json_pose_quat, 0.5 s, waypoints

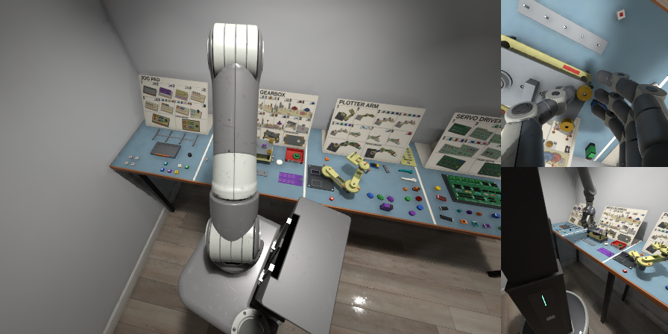R 307 -465 116, 2 2 -100, 79 61 3, 30, tips 0 -27 175, 30 25 178, 0 26 178, -30 25 178. Base. Head -64 56. Camera -29 92 873, 25 -50 -83, -90 -44 0
{"arm": {"position": [0.307, -0.465, 0.116], "rotation": [0.007, 0.443, 0.897, 0.014], "gripper": 0.030, "thumb": [0.000, -0.027, 0.175], "index": [0.030, 0.025, 0.178], "middle": [0.000, 0.026, 0.178], "ring": [-0.030, 0.025, 0.178]}, "base": [0.000, 0.000, 0.000], "head": [-1.117, 0.976]}

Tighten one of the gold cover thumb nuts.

{"arm": {"position": [0.309, -0.467, 0.115], "rotation": [-0.001, -0.021, 1.000, 0.015], "gripper": 0.020, "thumb": [0.000, -0.023, 0.176], "index": [0.030, 0.019, 0.178], "middle": [0.000, 0.020, 0.178], "ring": [-0.030, 0.019, 0.178]}}
